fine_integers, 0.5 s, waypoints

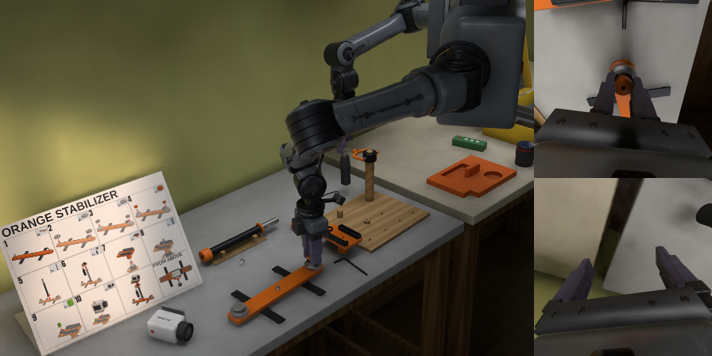R 395 -309 104, 0 0 -100, 0 100 0, 94. L 362 256 52, 0 0 -100, -65 76 0, 25. Base. Camera -32 1708 1049, 29 -84 -46, -95 -30 -6
39526,-30918,10432,6,31414,-12,9400,36234,25582,5165,-10848,29466,46,2540,0,0,0

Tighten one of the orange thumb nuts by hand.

39509,-30890,10415,4,31417,-8,9400,36211,25597,5175,-10836,29470,45,4041,-1,15,2
